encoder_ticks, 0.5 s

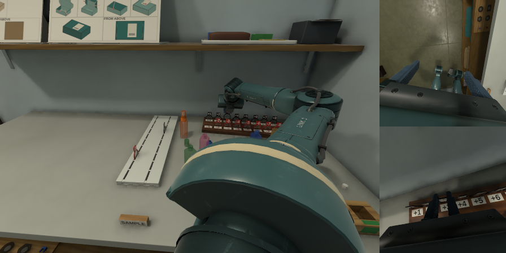R joints 78 116 -86 76 -113 53 47, 185 -858 76, 16 -65 -75, -97 -24 0, 19. L joints 129 25 -114 69 124 -98 39, 520 169 247, 0 0 -100, 0 -100 0, 110. Torso joints 253. Base. Head -67 29. Camera 65 -84 407, 34 -80 -49, -92 -39 0
2940,3368,1073,2915,763,2653,2585,19,3513,2332,756,2834,3460,935,2494,110,253,0,0,2048,1288,2380

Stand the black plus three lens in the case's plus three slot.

2964,3365,1040,2915,750,2642,2593,16,3513,2332,756,2833,3460,934,2494,110,253,0,0,2048,1288,2380
